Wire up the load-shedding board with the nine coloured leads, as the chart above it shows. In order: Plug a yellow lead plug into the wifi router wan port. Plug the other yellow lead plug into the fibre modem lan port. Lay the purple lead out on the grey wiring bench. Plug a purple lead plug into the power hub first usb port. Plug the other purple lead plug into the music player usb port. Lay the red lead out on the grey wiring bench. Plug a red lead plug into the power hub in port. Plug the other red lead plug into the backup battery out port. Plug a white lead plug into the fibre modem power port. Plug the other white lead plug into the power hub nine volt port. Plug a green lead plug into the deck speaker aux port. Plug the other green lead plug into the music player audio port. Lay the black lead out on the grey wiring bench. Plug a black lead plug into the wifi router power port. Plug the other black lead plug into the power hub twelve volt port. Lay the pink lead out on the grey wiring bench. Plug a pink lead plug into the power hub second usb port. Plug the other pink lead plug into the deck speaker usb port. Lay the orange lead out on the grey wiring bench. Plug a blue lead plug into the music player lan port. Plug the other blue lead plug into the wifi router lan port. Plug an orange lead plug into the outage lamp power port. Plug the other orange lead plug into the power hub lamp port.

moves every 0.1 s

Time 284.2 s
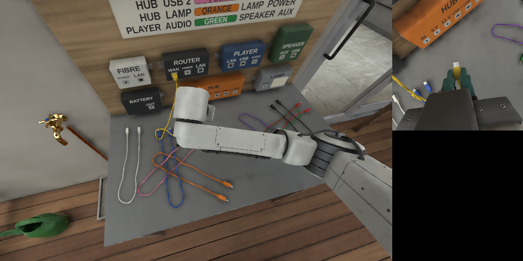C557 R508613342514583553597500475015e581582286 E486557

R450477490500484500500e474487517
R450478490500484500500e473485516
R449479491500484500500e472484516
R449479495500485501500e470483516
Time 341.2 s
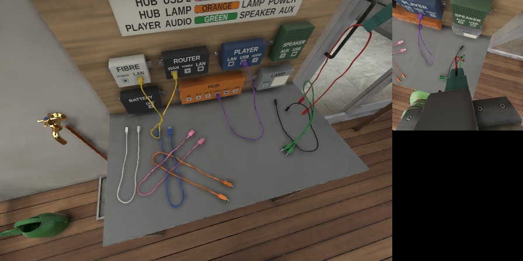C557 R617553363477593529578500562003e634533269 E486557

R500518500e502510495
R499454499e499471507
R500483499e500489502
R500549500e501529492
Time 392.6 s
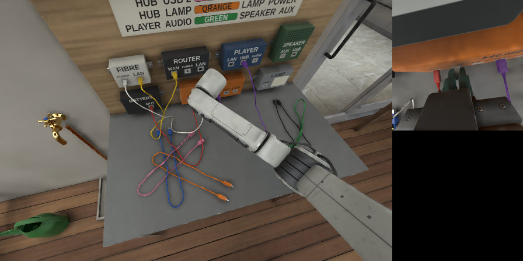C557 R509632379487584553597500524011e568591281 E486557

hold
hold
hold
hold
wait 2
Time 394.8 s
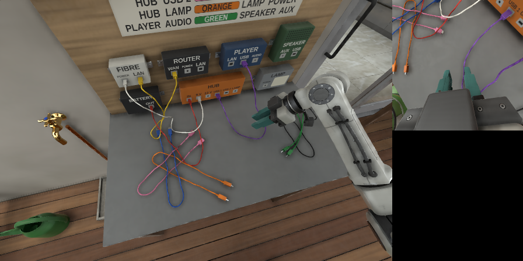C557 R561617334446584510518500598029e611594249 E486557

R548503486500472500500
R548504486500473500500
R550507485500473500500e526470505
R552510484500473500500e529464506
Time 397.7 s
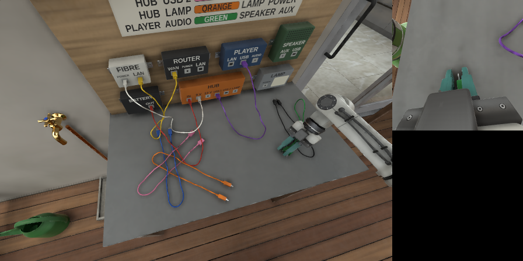C557 R592646319453584472450500586020e623582250 E486557

R514499508
R513500508e502491509
R513500507
R509500505
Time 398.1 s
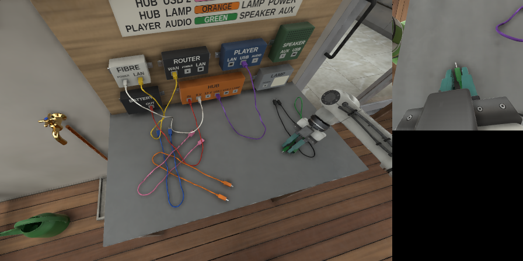C557 R598646322453584472450500587020e624578254 E486557

hold
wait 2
R500501499501499500480
hold
R500501500500500500500
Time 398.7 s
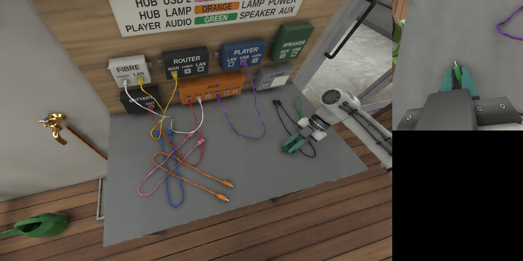C557 R599646322453584473449500586020e624578254 E486557

hold
hold
R500500499
hold
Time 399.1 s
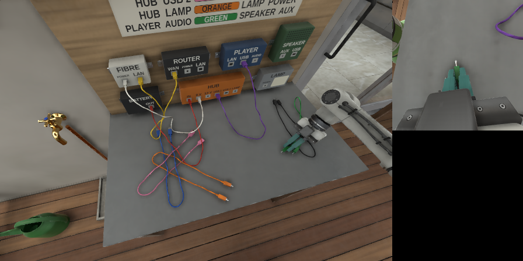C557 R599646323453584473450500586011e624578255 E486557

hold
hold
hold
hold
R500485501
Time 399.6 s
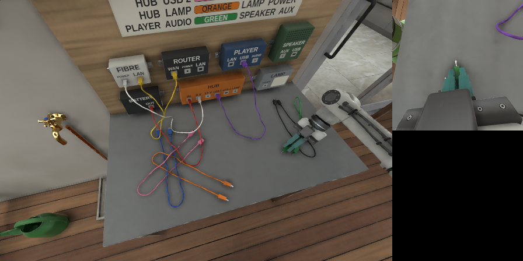C557 R599646322453584473450500586011e624578254 E486557

R500468504500503500500
R502456509500511500500
R502453513500520500500e514489490
R503455517500525501500e513490489
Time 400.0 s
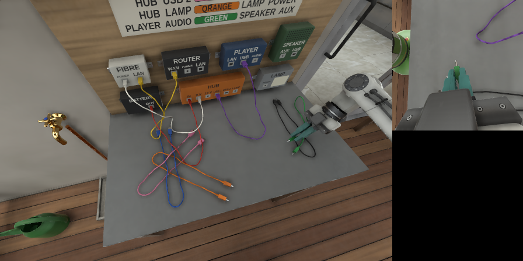C557 R599630326450584480463500593011e628574251 E486557

R504460521500527501500e510492492
R503466523500527501500
R504470524500527500500
R505473526500527500500
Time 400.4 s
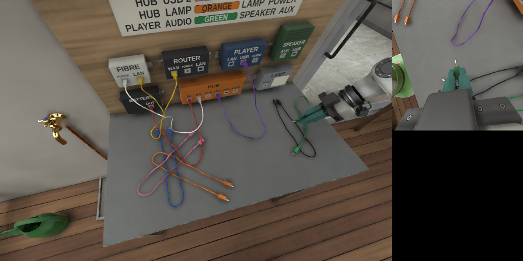C557 R601615335446584501502500600011e631572249 E486557

R504476527500527500500
R504479527500526500500
R503480528500526500500e501497502
R503481529500527500500e500496504
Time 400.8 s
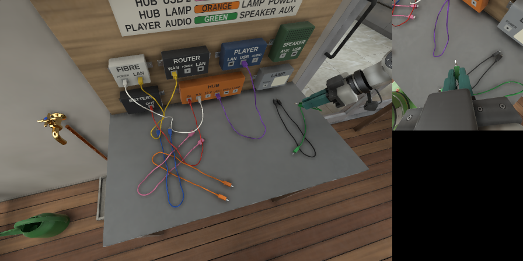C557 R603604348451584523544501590011e632571249 E486557

R502482530501527500500e498498507
R500484532501527500500e495500510
R499486533500527500500e494499514
R498487535500527500500e492497519
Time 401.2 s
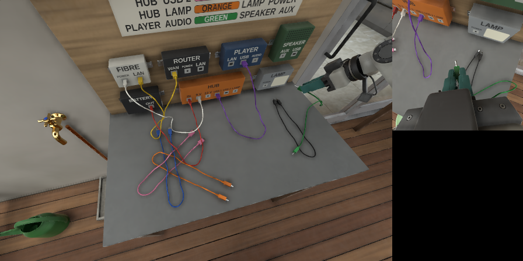C557 R603598362464584540575501566011e630570254 E486557

R497488538500527500500
R495490542500527500500
R494491545501526499500
R493493546501521499500
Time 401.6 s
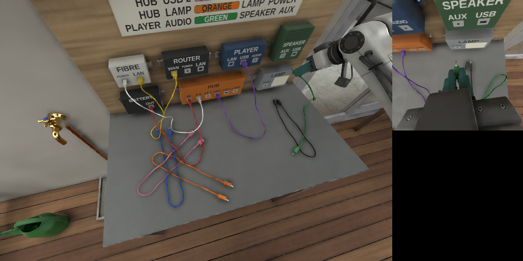C557 R601594380481584551594500534011e624567266 E486557

R491495545500515499500e478483537
R492497539500508500500e481482532
R493498530e484485524
R497499516
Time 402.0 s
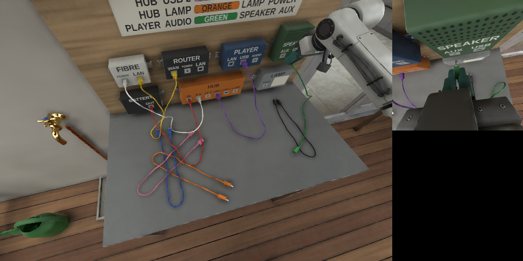C557 R598593394486584552597501524011e616561279 E486557

hold
hold
hold
hold
R499500502501500500500
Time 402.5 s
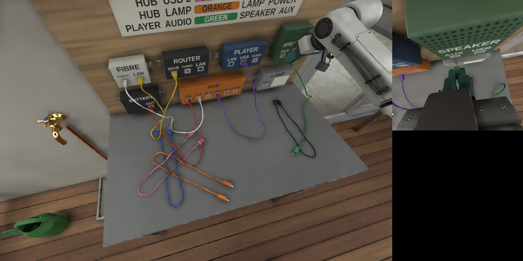C557 R598593395486584552597500525011e615560280 E486557

R498500505502500500500
R498500507
R498499507
R498499508
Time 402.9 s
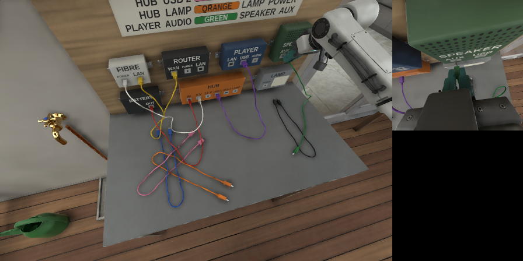C557 R597593398486583554597500525011e614560282 E486557

R498499508
R497499509
R497499509
R497500510
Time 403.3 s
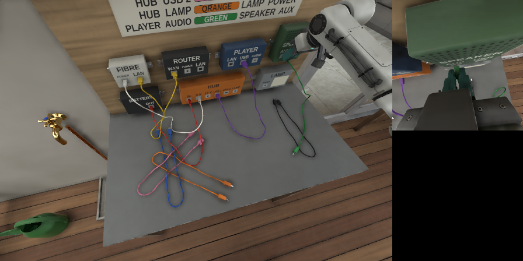C557 R597593400486584552597500525011e612558285 E486557

R497500511
R498499509
hold
hold
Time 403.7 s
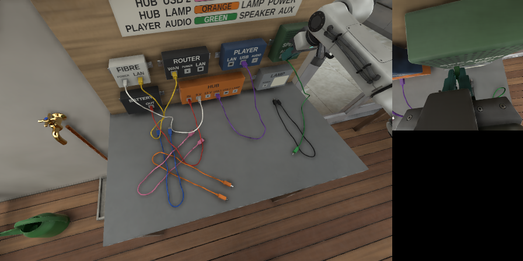C557 R596593401486585551597501525011e610557286 E486557

R499500504
R500500499
hold
R500499499
